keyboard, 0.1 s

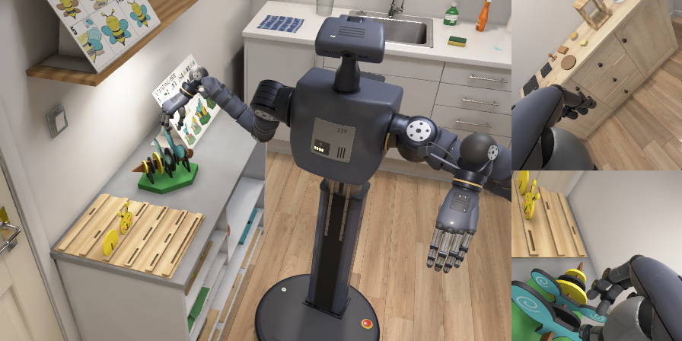R -296 996 1596, -8 100 -2, -86 -8 -51, 22, tips 15 26 126, 23 71 128, 5 57 122, -10 41 66, -21 39 59. L 411 766 761, 0 100 0, 46 0 89, 96, tips 15 12 123, 21 -106 124, 4 -106 125, -13 -107 122, -28 -104 102. Base. Camera 1223, 1 60 80, 100 -2 0

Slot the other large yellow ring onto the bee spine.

R> z41 thumb 0 -9 -2 index -1 8 -2 middle 0 0 -12
